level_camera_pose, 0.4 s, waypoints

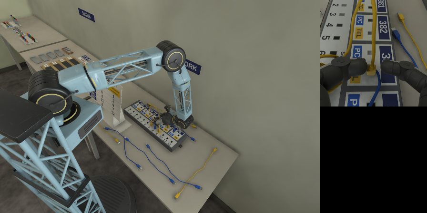R 49 971 912, -58 56 60, 72 0 69, 19, tips 0 -21 157, 30 123 158, 0 21 160, -30 123 158. Base. Camera 1050, 4 69 73, 100 -6 0
R512743478442556560572500569019t500500500i500500500m500500500r500500500 B500500500

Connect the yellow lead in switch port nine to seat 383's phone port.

R512741478442555560572500569020t500498501i500501499m500499500r500502498
